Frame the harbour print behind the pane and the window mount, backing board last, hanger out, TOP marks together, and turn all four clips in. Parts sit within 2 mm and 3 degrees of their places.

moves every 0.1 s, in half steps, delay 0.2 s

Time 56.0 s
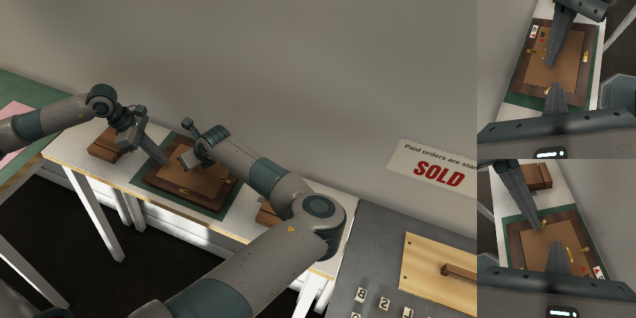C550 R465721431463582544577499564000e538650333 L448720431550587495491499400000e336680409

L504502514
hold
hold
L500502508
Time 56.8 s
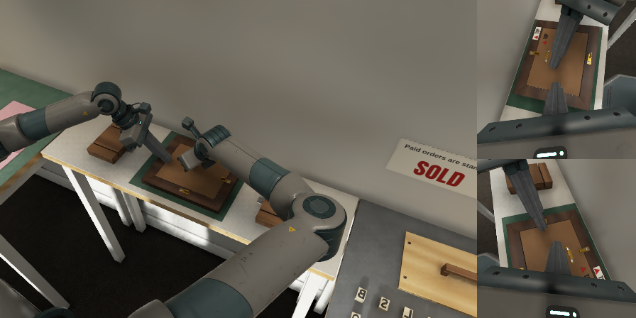C550 R465721431463582544576500564000e538650333 L450720432550586494491499400000e338680410

L501502510
hold
L500500508
L496494499
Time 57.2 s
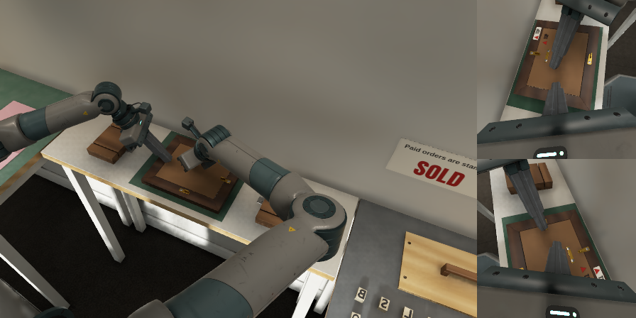C550 R465721431463582544576500564000e538650333 L450720433550586494491499400000e338680410

R501516496 L493484489
R501502496 L498472476
R505486495 L510464460
R527470485e514474490 L528470435
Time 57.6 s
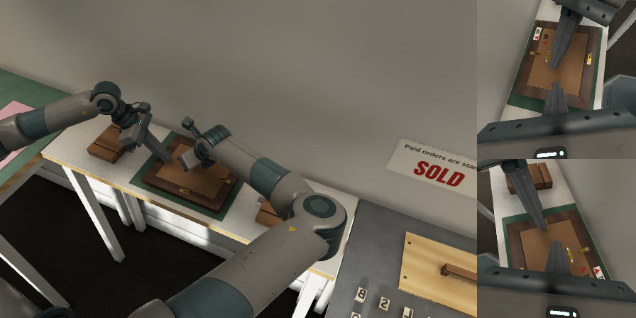C550 R465721431463582544576500564000e538649333 L449718431550586495491500400000e337680410

R552460476 L545482412e542516493
R575468464 L554492397e555524490
R584488459 L557498392
R568512468 L556502397
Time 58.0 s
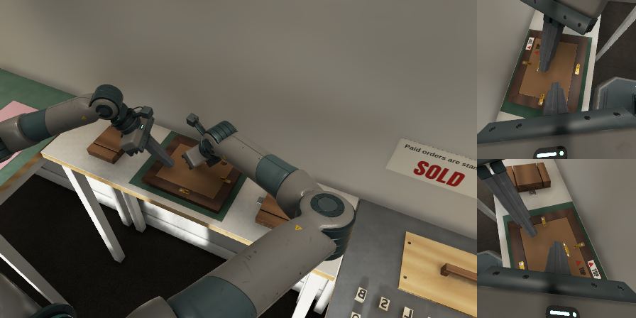C550 R470717429464583543577500564000e540646331 L455714421550587496491500400000e340680410

R542532481 L553504403
R516540492 L543510420
R505538497 L530518441
R499526498 L514526465
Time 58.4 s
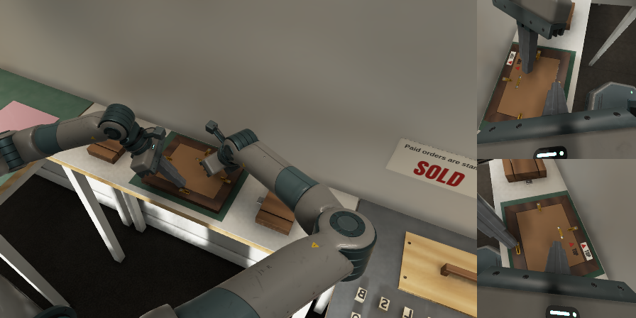C550 R481720424464583543577500564000e547647322 L466715402550587496491500400000e352685407

L507528486
L511522510
L517512525
L516504531
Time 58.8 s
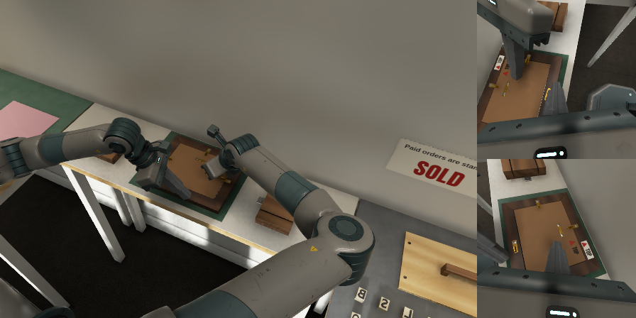C550 R481721424463582544577500564000e547648322 L468720398550587496491500400000e354688405

L511500532
L501500535
L495500534
L484500533
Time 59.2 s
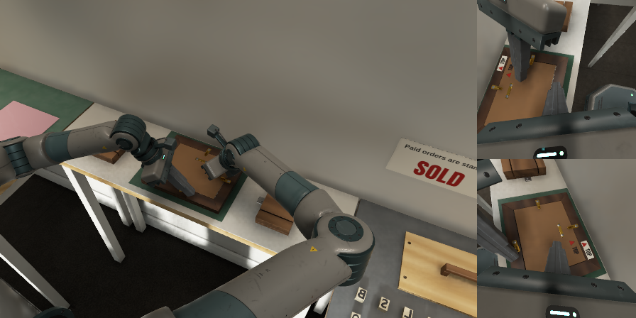C550 R481721424463582544577500564000e547648322 L470720402550586495491499400000e356687406

L477500531
L476500525
L477500516
hold
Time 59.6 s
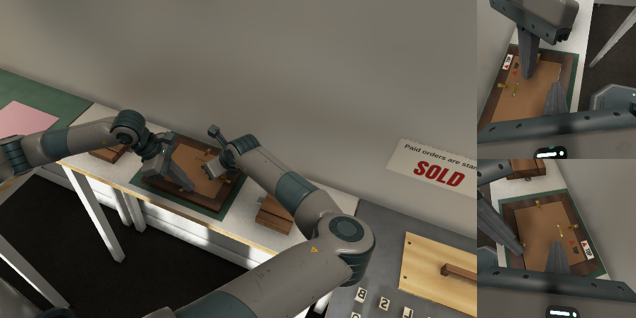C550 R482721424463582544577500564000e547648322 L469720407551586495491499400000e353687407

hold
hold
L488500503
L485500506
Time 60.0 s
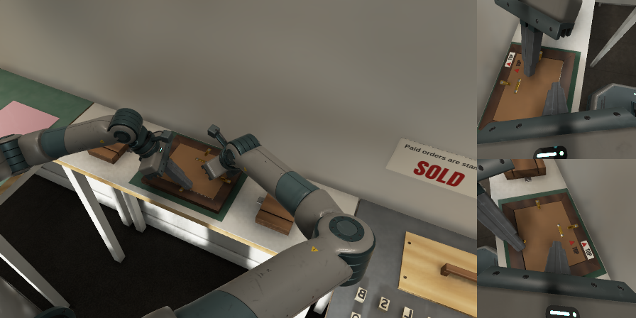C550 R482721424463582544577500564000e547648322 L468720407551586495491500400000e352687407

hold
L488498503
L498492499
R499516496 L505480495
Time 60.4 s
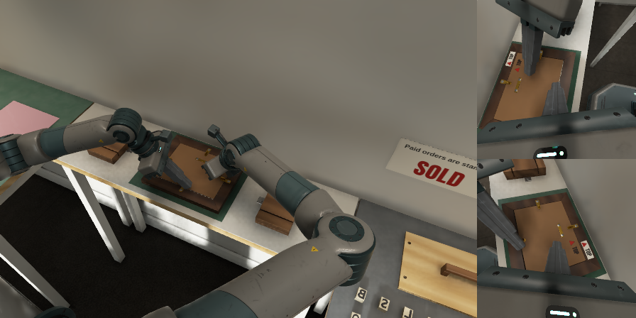C550 R482721424463582544577500564000e547648322 L467720408551586495491500400000e352686407

R499504496 L503456495
R499486496 L497432497
R500458494 L485418498
R505428488 L477412498
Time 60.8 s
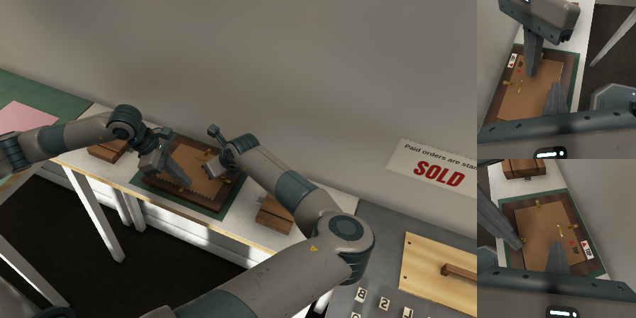C550 R482721424463582544577500564000e547648322 L468716407550586495491500400000e353685408

R510410481 L477426498
R512412476e518452481 L481444499
R513430478e514458484 L487468499
R511448485
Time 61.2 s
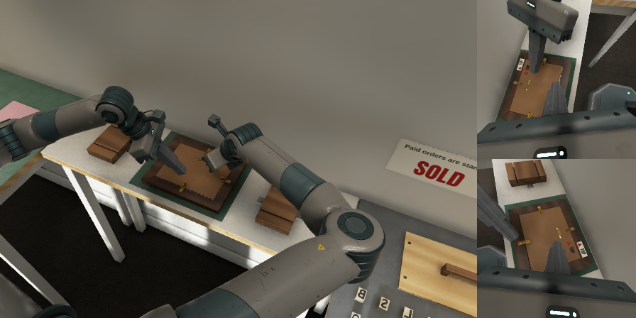C550 R483710422464583543577500564000e549643320 L465702407550586496491500400000e353678412

R506470490
hold
hold
hold
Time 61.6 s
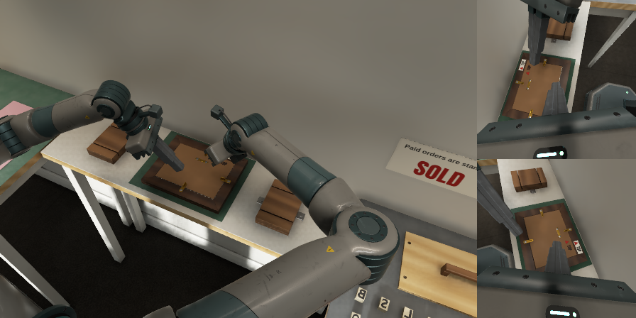C550 R485702420464583543577500564000e551636317 L464699407550587495491500400000e353676413

hold
hold
hold
L499500498
L501500498
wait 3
R506492490500500500540 L484494508500500500540
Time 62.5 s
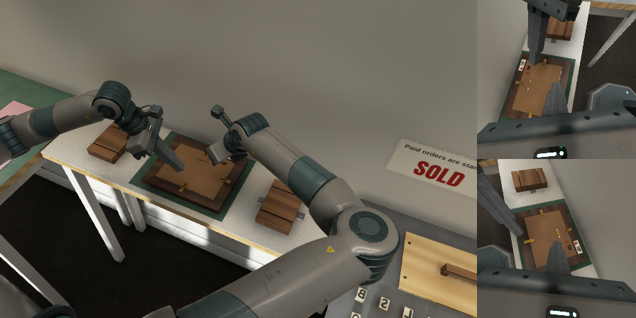C550 R485702420464583543577500564000e551636317 L464700407550587495491500400000e353676413

R517484477500500500540 L468490521500500500540
R530472463500500500540 L446482537500500500540
R541464450500500500540 L430476547500500500540
R550456439500500500540 L412470560500500500540
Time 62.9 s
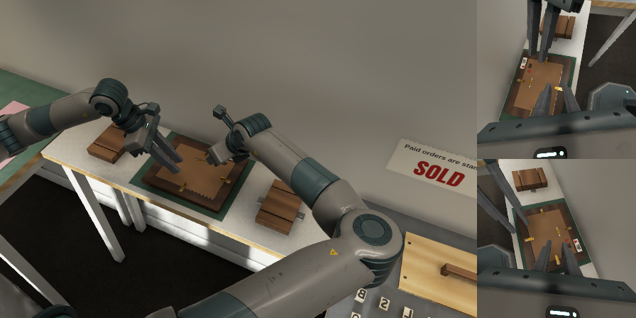C550 R488700417464583543577500564040e553635313 L460698410550587495491500400040e349675413

R556452430 L402468567
R557452432 L397466572
R550456439 L399468572
R539466453 L404468566
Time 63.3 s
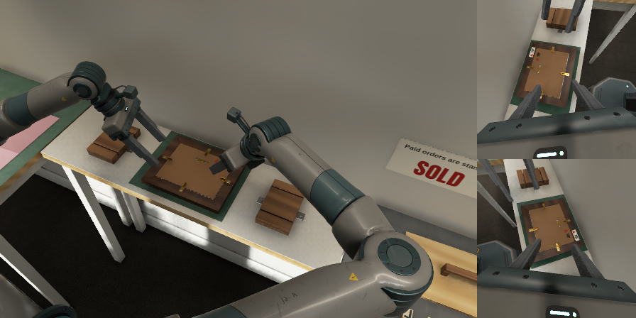C550 R496693407464583543577500564080e558633304 L446694420550587495491500400080e338671414

R526476466 L414472560
R513486480 L432478547
L451484533
L472490520
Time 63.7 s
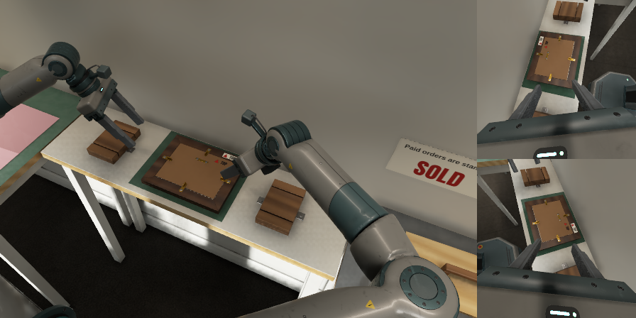C550 R503687400464583543577500564080e561631293 L430689432550586495491500400080e323666413

hold
hold
hold
R499498498
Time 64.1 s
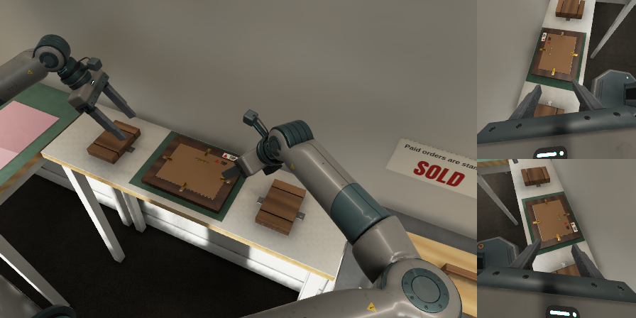C550 R504687399464583543577500564080e562630292 L425687435550587495491500400080e318664412

hold
hold
R501500498
hold
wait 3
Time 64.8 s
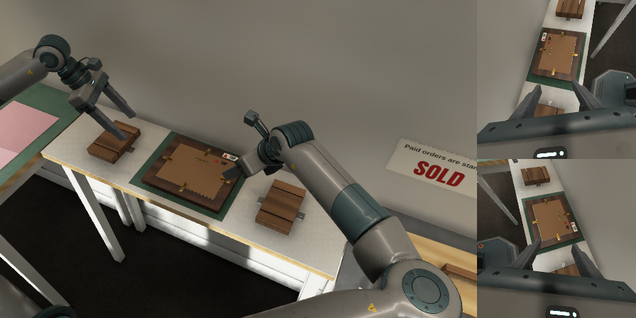C550 R504687399464583543577500564080e562630292 L425687435550587495491500400080e318664412

hold
hold
hold
hold
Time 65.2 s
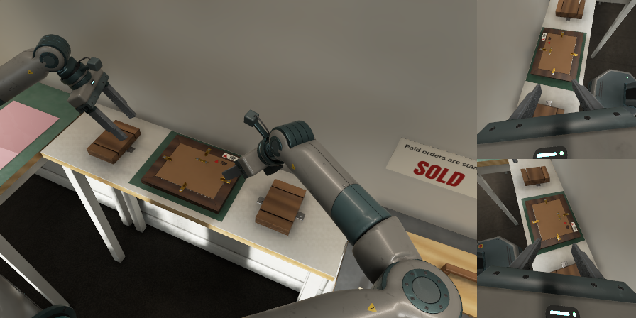C550 R504687399464583543577500564080e562631292 L425687435550587495491500400080e318664412

hold
hold
hold
hold
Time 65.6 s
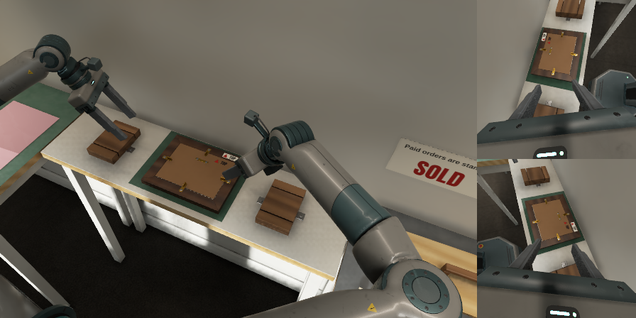C550 R504687399464583543577500564080e562631292 L425687435550587495491500400080e318664412

done
